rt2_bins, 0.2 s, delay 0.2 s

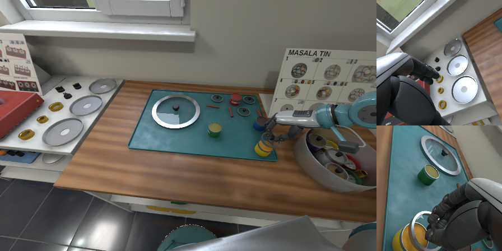R 374 -359 107, 3 3 -100, 80 60 4, 6, tips 16 36 124, 24 58 125, 6 57 125. L 387 416 398, 0 0 -100, -100 0 0, 96, tips 15 12 123, 21 -106 124, 4 -106 125. Base. Head -11 50. Camera 169 -15 494, 62 -13 -77, -20 -98 0

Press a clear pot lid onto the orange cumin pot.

0 128 128 117 129 128 128 255 128 128 128 128 128 128 128 128 128 128 128 128 128 128 128 0 128 128 128 128 128 128 128 128 128 128 128 128 128 128
